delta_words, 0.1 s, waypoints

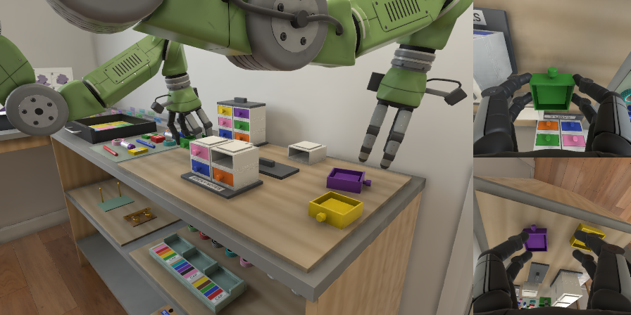R 261 164 518, -18 98 10, -48 0 -88, 72, tips 18 -44 147, 18 43 147, -18 43 147, -18 -43 147. L -125 203 767, 13 98 16, -74 -1 67, 62, tips 18 39 146, 18 -39 147, -18 -39 147, -18 39 147. Base. Camera 275, -1 32 95, 100 2 0

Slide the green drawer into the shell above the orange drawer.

R left 1 cw 1 open 1t500500500i500500500m500500500r500500500 L right 1 up 26 near 7 tipright 1 close 15t500495499i500508499m500508499r500492499 B500500500
